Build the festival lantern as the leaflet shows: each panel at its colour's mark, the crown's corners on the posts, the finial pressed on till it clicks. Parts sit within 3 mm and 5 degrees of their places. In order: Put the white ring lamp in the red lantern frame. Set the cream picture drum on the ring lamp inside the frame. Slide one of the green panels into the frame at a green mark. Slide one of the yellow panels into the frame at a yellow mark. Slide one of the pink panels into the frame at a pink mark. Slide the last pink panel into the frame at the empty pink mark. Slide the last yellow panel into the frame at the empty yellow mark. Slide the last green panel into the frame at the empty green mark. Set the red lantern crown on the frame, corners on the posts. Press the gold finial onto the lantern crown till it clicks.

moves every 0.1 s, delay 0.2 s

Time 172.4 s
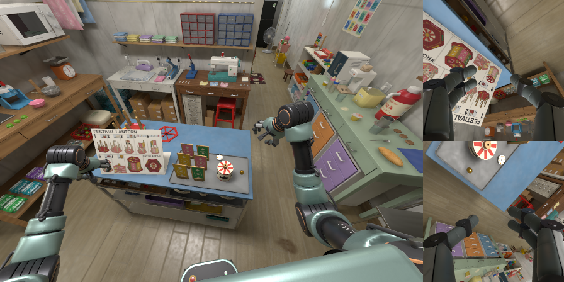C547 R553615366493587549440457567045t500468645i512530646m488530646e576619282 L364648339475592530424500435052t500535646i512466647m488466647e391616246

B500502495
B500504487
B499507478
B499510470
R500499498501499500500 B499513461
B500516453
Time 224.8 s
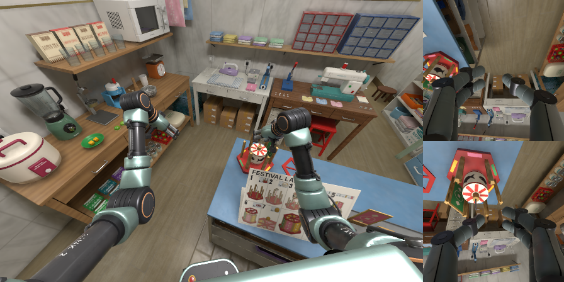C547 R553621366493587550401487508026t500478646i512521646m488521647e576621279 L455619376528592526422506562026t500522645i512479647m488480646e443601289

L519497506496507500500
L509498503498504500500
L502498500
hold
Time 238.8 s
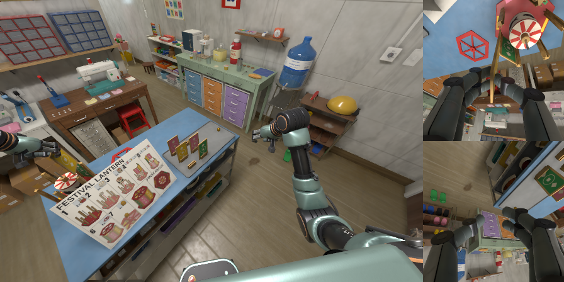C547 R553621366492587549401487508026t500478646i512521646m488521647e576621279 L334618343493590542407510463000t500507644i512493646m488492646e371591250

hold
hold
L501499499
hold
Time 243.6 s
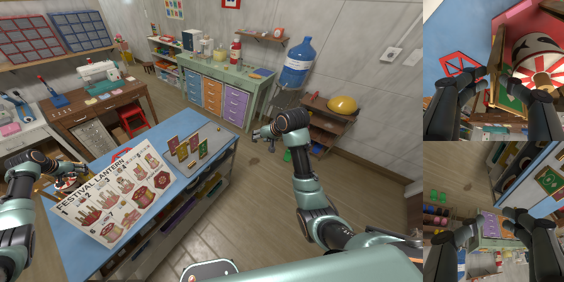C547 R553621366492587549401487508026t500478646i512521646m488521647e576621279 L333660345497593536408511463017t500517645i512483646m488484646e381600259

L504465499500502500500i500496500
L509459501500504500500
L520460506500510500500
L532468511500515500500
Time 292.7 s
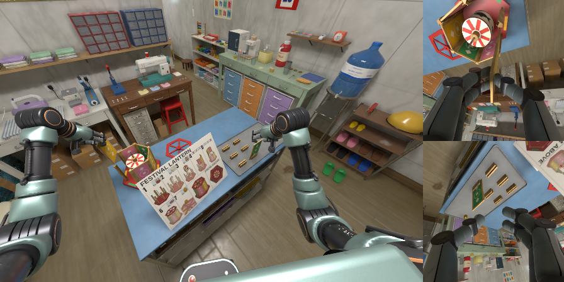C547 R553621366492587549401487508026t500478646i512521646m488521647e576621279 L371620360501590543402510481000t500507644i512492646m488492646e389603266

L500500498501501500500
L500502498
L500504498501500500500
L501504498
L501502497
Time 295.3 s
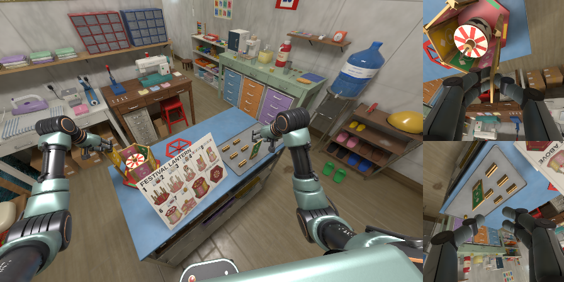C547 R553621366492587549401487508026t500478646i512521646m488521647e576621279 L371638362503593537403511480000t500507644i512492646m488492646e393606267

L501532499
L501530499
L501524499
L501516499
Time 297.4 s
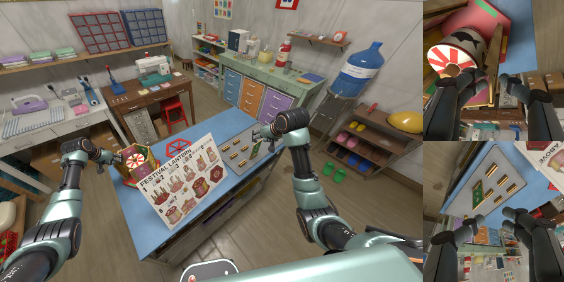C547 R554622369494587549402486513026t500478646i512521646m488521647e575621280 L371656362503593537403511480018t500518645i512483646m488483646e397610265

R512515525497516503500 L512458484502501503500
R512516526497518502500 L518459475504502504500
R512517524497518502500 L523463470505502505500i500496500
R511518524497518501500 L523463469505502505500
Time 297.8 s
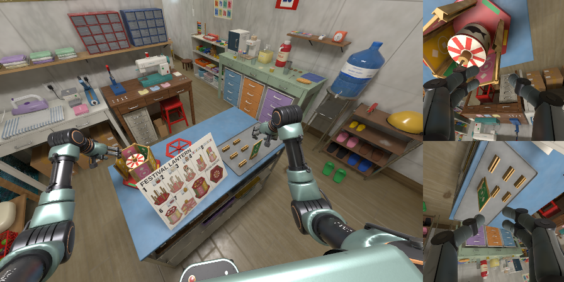C547 R558628378500589545407483532026t500478646i512521646m488521647e571618286 L374641358500592540402508481052t500535645i512466646m488466646e393611258

R511521523496517501500 L522467471505502505500
R510521521496517500500 L519472476504502504500
R508522520496518499500 L514479482503501503500
R506523519497517498500 L509486488502501501500
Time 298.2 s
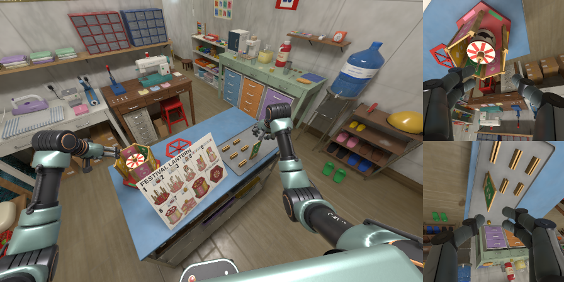C547 R563637389509592539418484556026t500478646i512521646m488521647e565614294 L383627346494588547401502484056t500537645i512464646m488464646e388613248

R504524515497515498500 L505493493501501500500
R503524510497512498500
R502521505499507499500
R502516501
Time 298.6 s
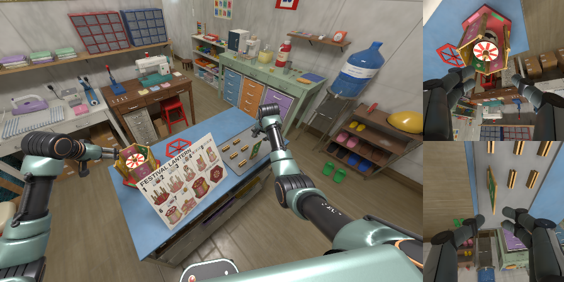C547 R566647396519594530434490574026t500478646i512521646m488521647e559608301 L386622342493587550401500486056t500537645i512464646m488464646e386612245

R501509498
hold
hold
hold
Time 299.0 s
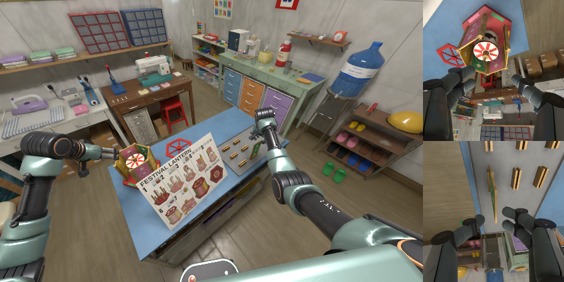C547 R566653397521594528437491577026t500478646i512521646m488521647e558608301 L386622342493587549401500486056t500537645i512464646m488464646e386612245

hold
hold
R501499499
R502499499
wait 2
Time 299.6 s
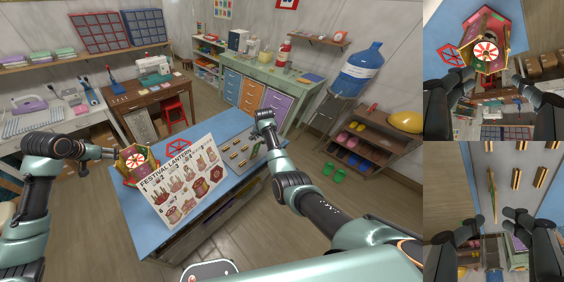C547 R566653397521594529437491577026t500478646i512521646m488521647e559608301 L386622342493587549401500486056t500537645i512464646m488464646e386612245

hold
R496506501t500506500i500495500m500495500
R493514503
R494519502499500499500m500495500
R498520500t500503499
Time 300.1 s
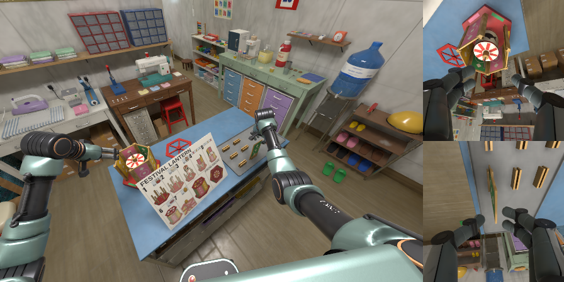C547 R565655397521594529437491577022t500480646i512519646m488519647e557607301 L386622342493587549401500486056t500537645i512464646m488464646e386612245

R500517499t500500499i500498500
R501512499t500499500i500499500
R501506499t500499500
hold
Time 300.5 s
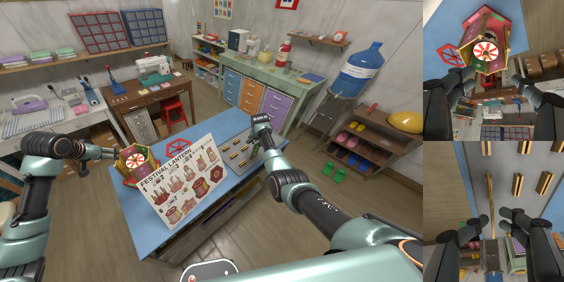C547 R564664398522594528437492577015t500484645i512516646m488516647e556606302 L386622342493587549401500486056t500537645i512464646m488464646e386612245

hold
Rt500503500i500496500m500496500
Rt500504500m500495500
Rt500504500i500495500m500495500
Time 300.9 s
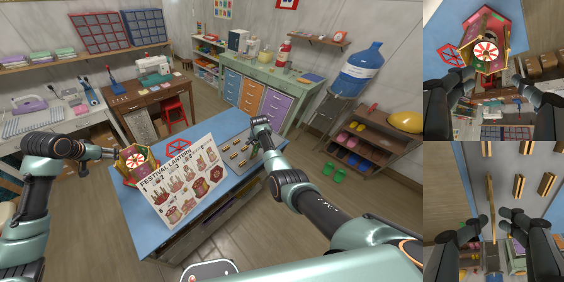C547 R564665398522594528437492577012t500485645i512514646m488514647e556606302 L386622342493587549401500486056t500537645i512464646m488464646e386612245

Rt500504500i500495500m500495500
Rt500504500i500495500m500495500
Rt500504500i500495500m500495500
Rt500504500i500495500m500495500
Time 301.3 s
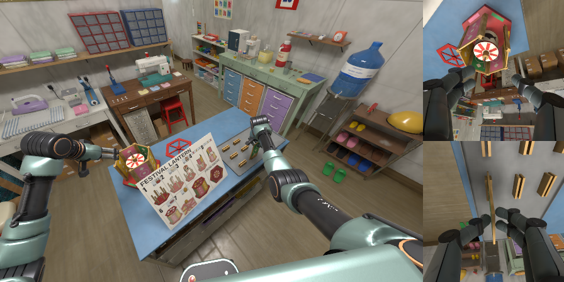C547 R564665398522594528436492577003t500489645i512509647m488509647e556606302 L386622342493587549401500486056t500537645i512464646m488464646e386612245

Rt500505498i500496498m500495498
Rt500517491i500488494m500487493
Rt500527483i500480488m500479487
Rt500529481i500477487m500477486
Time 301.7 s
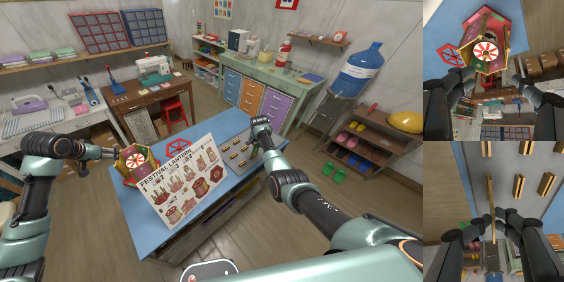C547 R564665398522594528436492577000t500490645i512507646m488507647e556606302 L386622342493587549401500486056t500537645i512464646m488464646e386612245

Rm500477487
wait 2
R501488498
R501477498
R501465499500499501500
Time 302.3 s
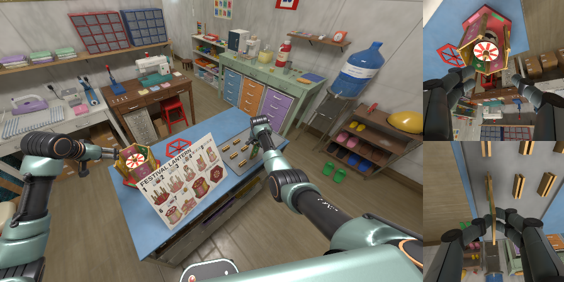C547 R564664398522594528436492577000t500492644i512507646m488506646e556607302 L386622342493587549401500486056t500537645i512464646m488464646e386612245

R501457498500497501500
R504452498501492501500
R506457496501487501500
R506460495501483502500
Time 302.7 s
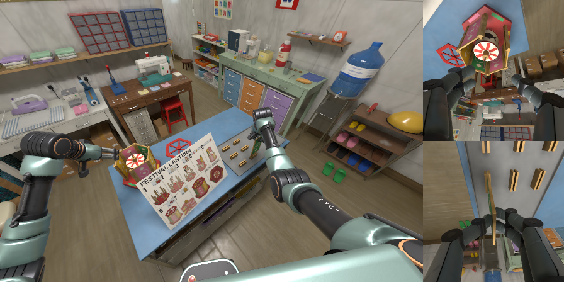C547 R564649398520594529434491574000t500492644i512507646m488506646e559606302 L386622342493587549401500486056t500537645i512464646m488464646e386612245

R505465494501482501500
R504467493501482500500
R502468491501482500500
R501470490502482500500
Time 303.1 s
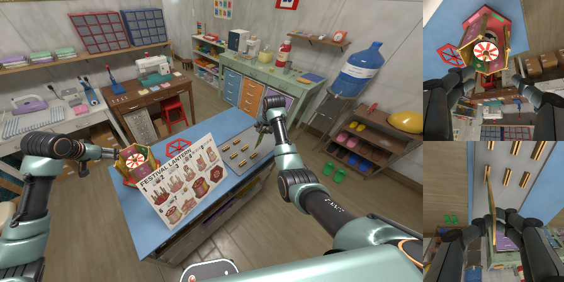C547 R566632396511593535418488556000t500492644i512507646m488506646e565606301 L386622342493587549401500486056t500537645i512464646m488464646e386612245

R500470489502482499500
R499472487502482498500
R499473487502482497500
R499477487502484497500
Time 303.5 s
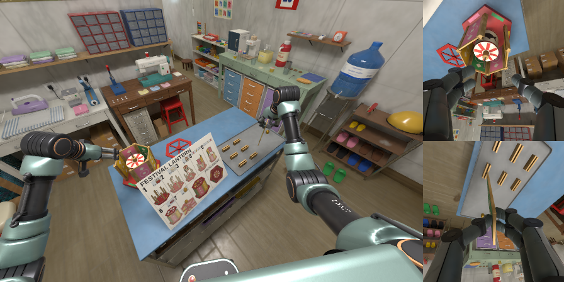C547 R566620393502592539406489532000t500492644i512507646m488506646e571606301 L386622342493587549401500486056t500537645i512464646m488464646e386612245

R499480489502487498500
R499485491501489499500
R500490494501493499500
R500494496
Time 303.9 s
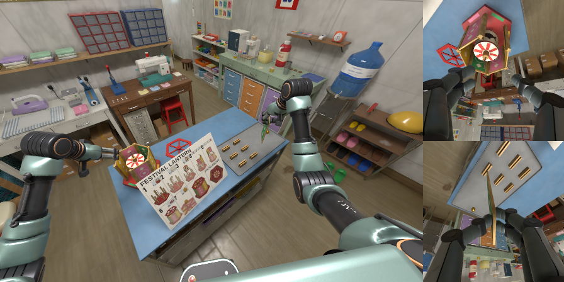C547 R565610388496591542401492508000t500492644i512507646m488506646e575605300 L386622342493587549401500486056t500537645i512464646m488464646e386612245

R500498498500499500500
hold
hold
hold
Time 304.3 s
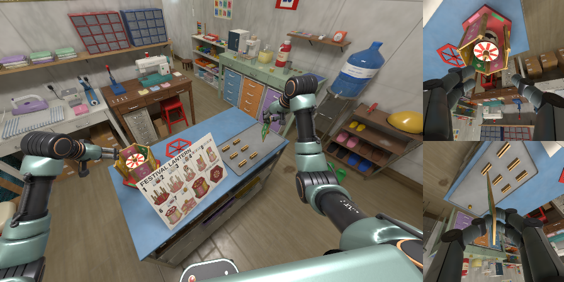C547 R565609387495591542400492505000t500492644i512507646m488506646e576605300 L386622342493587549401500486056t500537645i512464646m488464646e386612245

B500499504
B499497511
B499494518
B499491525
B498489534
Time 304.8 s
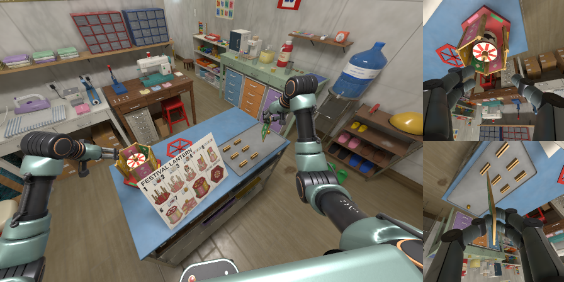C547 R565609387495591542400492505000t500492644i512507646m488506646e576605300 L386622342493587549401500486056t500537645i512464646m488464646e387612244

B498487541
B498485547
B498483553
B497481561
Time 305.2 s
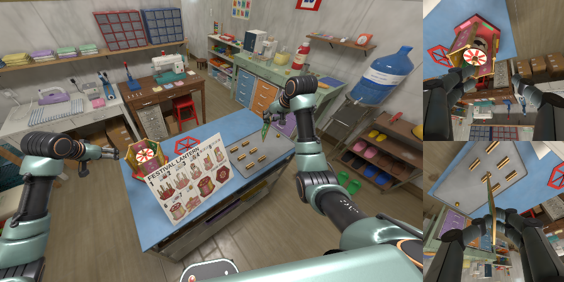C547 R565609387495591542400492505000t500492644i512507646m488506646e576605300 L386622342493587549401500486056t500537645i512464646m488464646e386612245

B497479566
B497477570
B497476574
B497475578
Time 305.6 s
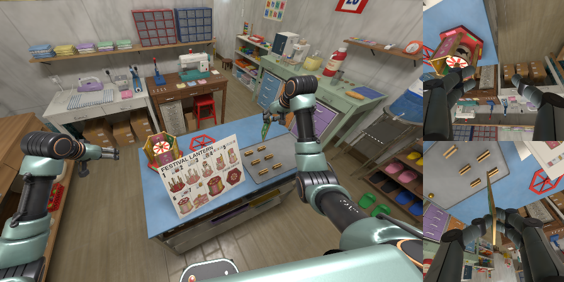C547 R565609387495591542400492505000t500492644i512507646m488506646e575605302 L386622342493587549401500486056t500537645i512464646m488464646e387612242

B497474582
L500499499 B497472584
B497472584
B497473585
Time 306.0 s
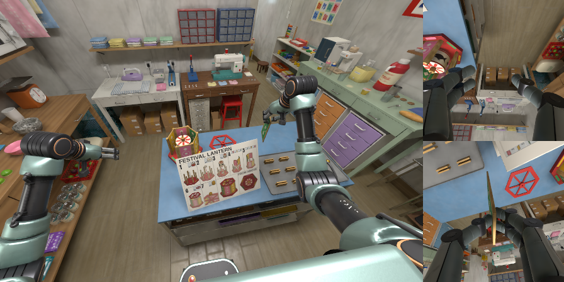C547 R565609387495591542400492505000t500492644i512507646m488506646e575605302 L386622342493587549401500486056t500537645i512464646m488464646e387612241

B497473585
B497472586
B498473584
B498474582
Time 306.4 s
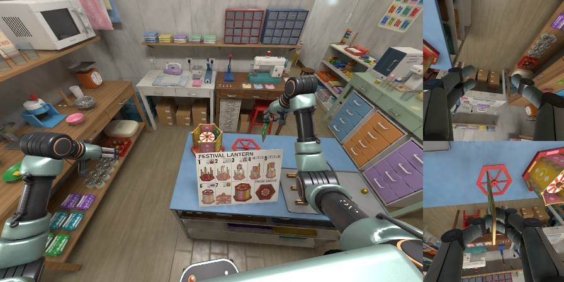C547 R565609387495591542400492505000t500492644i512507646m488506646e575605302 L386622342493587549401500486056t500537645i512464646m488464646e387612241

B497474580
B497475576
B497477571
B497479567
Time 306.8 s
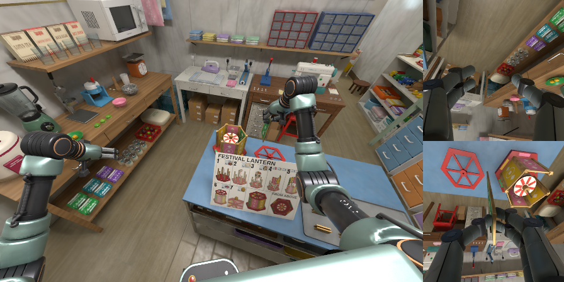C547 R565609387495591542400492505000t500492644i512507646m488506646e575605302 L386622342493587549401500486056t500537645i512464646m488464646e387612242

B497480563
B498482556
B498484550
Ri500477487 B498486543
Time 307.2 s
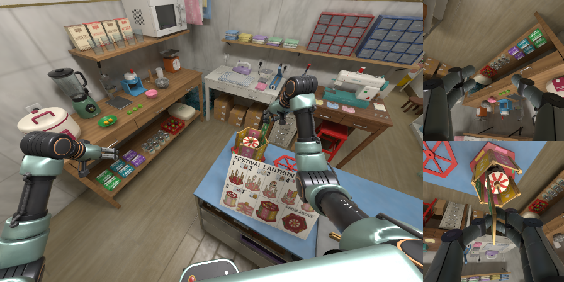C547 R565609387495591542400492505000t500492644i512507646m488506646e575605302 L386622342493587549401500486056t500537645i512464646m488464646e387612243

B498488537
B499491529
B499493522
B499496514
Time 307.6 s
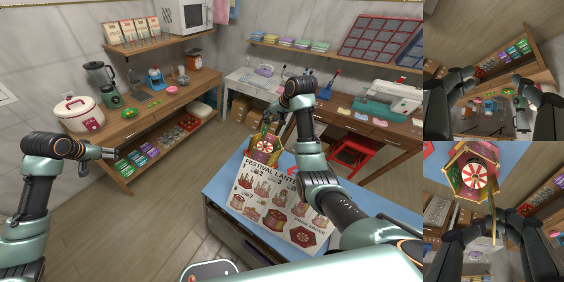C547 R565609387495591542400492505000t500492644i512507646m488506646e575605301 L386622342493587549401500486056t500537645i512464646m488464646e386612244

hold
hold
hold
hold
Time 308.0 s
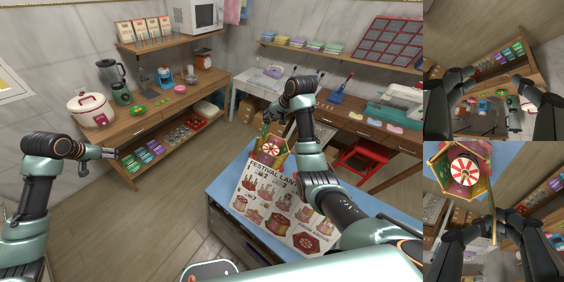C547 R565609387495591542400492505000t500492644i512507646m488506646e576605300 L386622342493587549401500486056t500537645i512464646m488464646e386612245

hold
R500507499
R499515499500499501500
R499520499
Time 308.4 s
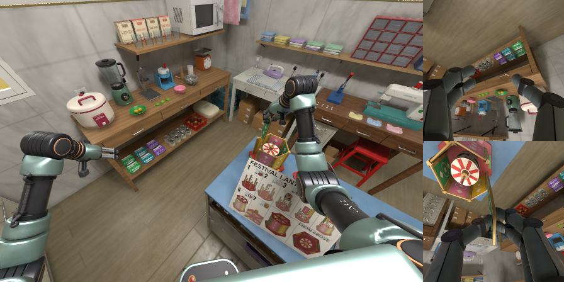C547 R565609387495591542400492505000t500492644i512507646m488506646e576605299 L386622342493587549401500486056t500537645i512464646m488464646e386612245

R500518500501500501500
R500516499
R500512499
R500506499
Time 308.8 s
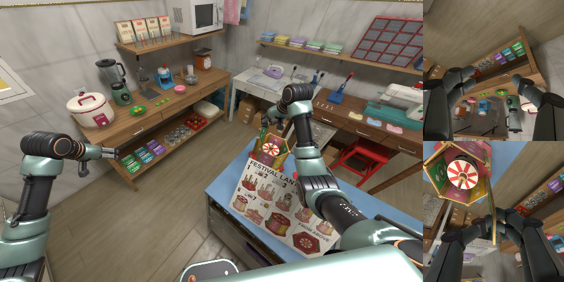C547 R565617387494590542401491504000t500492644i512507646m488506646e576608296 L386622342493587549401500486056t500537645i512464646m488464646e386612245

hold
hold
hold
R500500499
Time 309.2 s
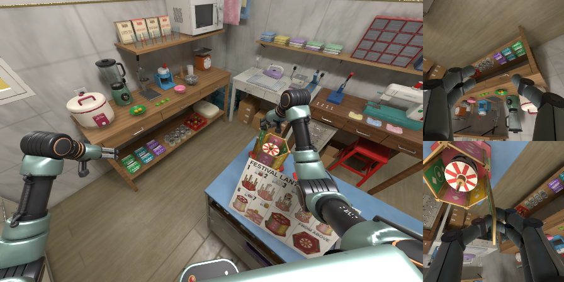C547 R565620387494590542401491504000t500492644i512507646m488506646e576609295 L386622342493587549401500486056t500537645i512464646m488464646e386612245

R500502499499499501500
R500504498
R501504498
R501503497
R500500496
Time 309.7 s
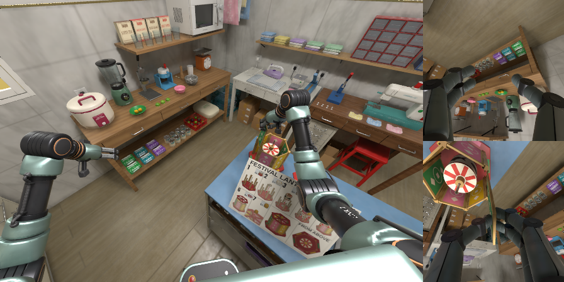C547 R564622387492591541401490504000t500492644i512507646m488506646e577609295 L386622342493587549401500486056t500537645i512464646m488464646e386612245

R500500496
R500501498
R501503500
R501505501499500500500
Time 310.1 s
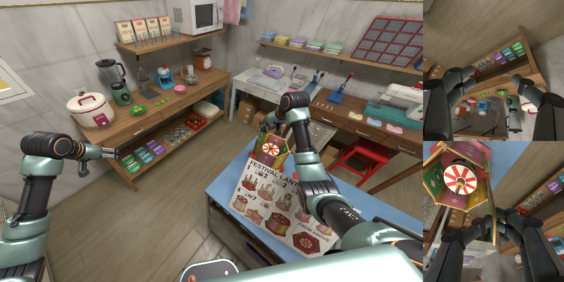C547 R564623387493591541401490504000t500492644i512507646m488506646e577610294 L386622342493587549401500486056t500537645i512464646m488464646e386612245

R501507503497500500500
R500508505496500500500
R500510505496500500500
R501511504496500501500
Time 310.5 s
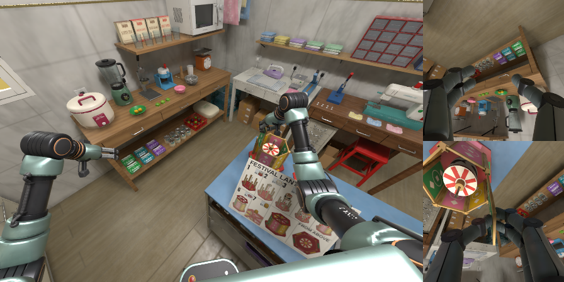C547 R564626388493592538401490504000t500492644i512507646m488506646e575609296 L386622342493587549401500486056t500537645i512464646m488464646e386612245

R501507502497500501500
hold
hold
hold
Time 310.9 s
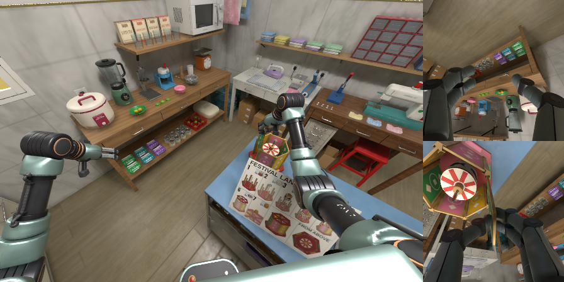C547 R565629390492594534401490504000t500492644i512507646m488506646e574608297 L386622342493587549401500486056t500537645i512464646m488464646e386612245

R501508498
R501518499
R501526499
R500529498
R500532498t500527483i500476486
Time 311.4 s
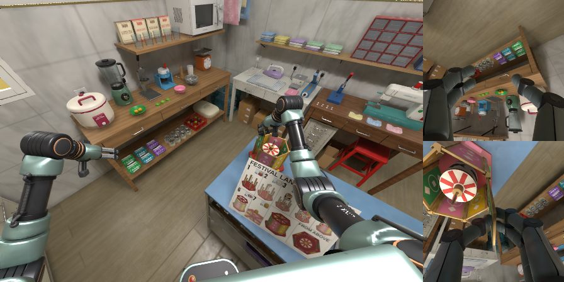C547 R565634390492594534401490504000t500492644i512507646m488506646e574610295 L386622342493587549401500486056t500537645i512464646m488464646e386612245

R500532499
R501532499
R501530498
R500523498
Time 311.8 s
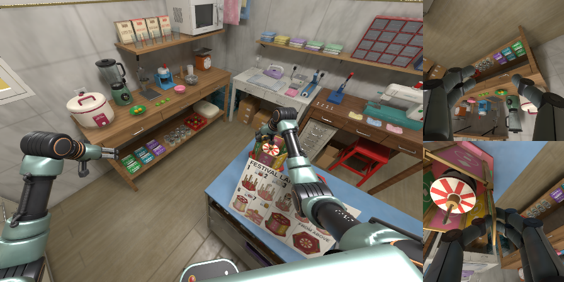C547 R565648390492594534401490504000t500492644i512506646m488506646e573613292 L386622342493587549401500486056t500537645i512464646m488464646e386612245

R500517499
R500512499
R500509498t500521488i500481490m500482491
Rt500508496i500493497m500494497
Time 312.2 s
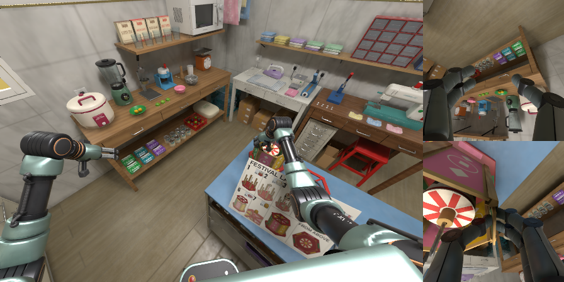C547 R565658390492594534401490504000t500492644i512506646m488506646e572615290 L386622342493587549401500486056t500537645i512464646m488464646e386612245

Rt500499500i500501500m500501500
R501499499t500498500i500502500m500502500
Rt500497500i500503500m500503500
Rt500496500i500504500m500504500
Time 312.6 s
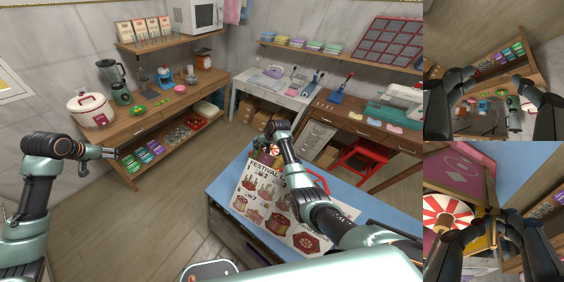C547 R565660389492594534401490504001t500490645i512508646m488508646e572615290 L386622342493587549401500486056t500537645i512464646m488464646e386612245

Rt500493500i500507500m500508500
Rt500495500
hold
Rt500499500
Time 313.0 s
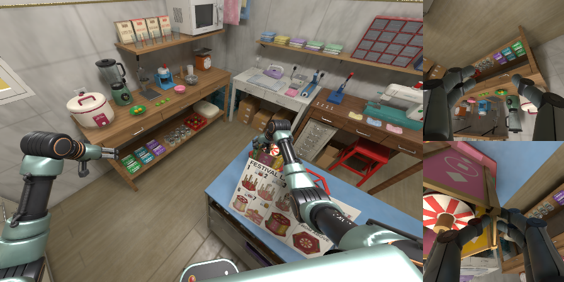C547 R565660390492594534401490504012t500484645i512513646m488513646e572615290 L386622342493587549401500486056t500537645i512464646m488464646e386612245

Rt500500501
hold
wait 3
R500488499t500491500i500509500m500508500
R500476498t500484500i500516500m500515500
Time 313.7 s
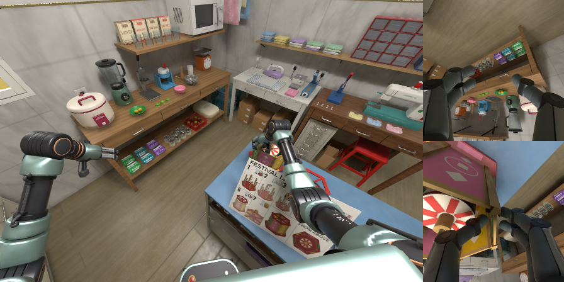C547 R565660390492594534401490504016t500483646i512516646m488517646e572615290 L386622342493587549401500486056t500537645i512464646m488464646e386612245

R503463498501501500500m500514500
R509457495501502499500
R523463488502503498500
R537476481504505498500
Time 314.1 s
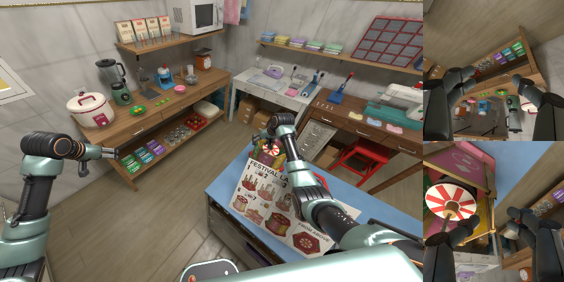C547 R568644388493593536401491506046t500467646i512531646m488531647e575613291 L386622342493587549401500486056t500537645i512464646m488464646e386612245

R546491476504506498500
R550500475504507498500
R549507476503507498500
R549511476502507497500
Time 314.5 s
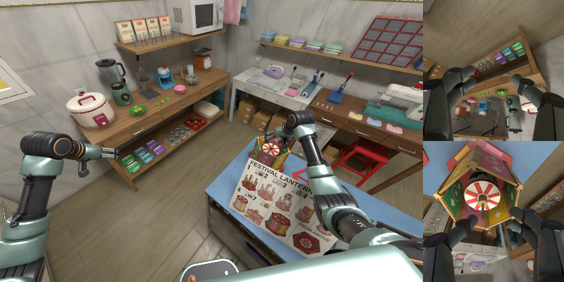C547 R586641379500591541401493515048t500467646i512532646m488532647e592612281 L386622342493587549401500486056t500537645i512464646m488464646e386612245

R547513476500507498500
R546515477498506499500
R546517478497506499500
R546518478496507500500
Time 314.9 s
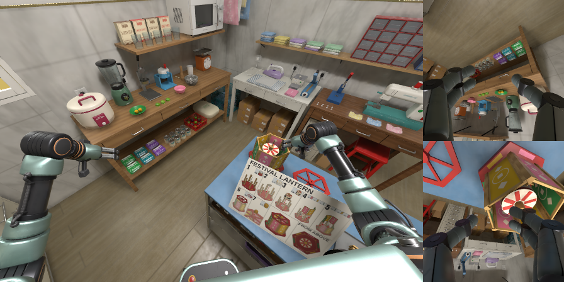C547 R604647371506591541403496523048t500467646i512532646m488532647e609605268 L386622342493587549401500486056t500537645i512464646m488464646e386612245

R545520478495507501500
R544522478494506501500
R543526479493506502500
R541528480493506502500
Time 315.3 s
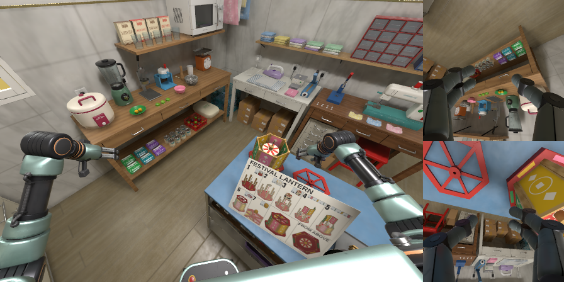C547 R624656362509594533406497533048t500467646i512532646m488532647e618597262 L386622342493587549401500486056t500537645i512464646m488464646e386612245

R536534482493505502500
R531540485494504502500
R519541490497503502500
R510539494498502500500
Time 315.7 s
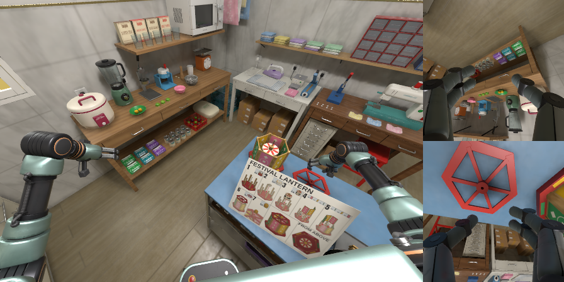C547 R641673354507597523409497541048t500467646i512532646m488532647e616599265 L386622342493587549401500486056t500537645i512464646m488464646e386612245

R503532497
R499521499
R499510499
hold
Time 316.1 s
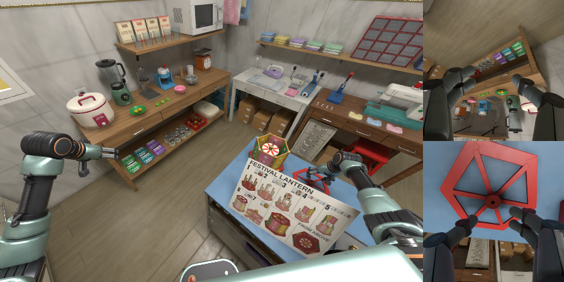C547 R642685353507597521409497542048t500467646i512532646m488532647e609605270 L386622342493587549401500486056t500537645i512464646m488464646e386612245

hold
hold
hold
hold
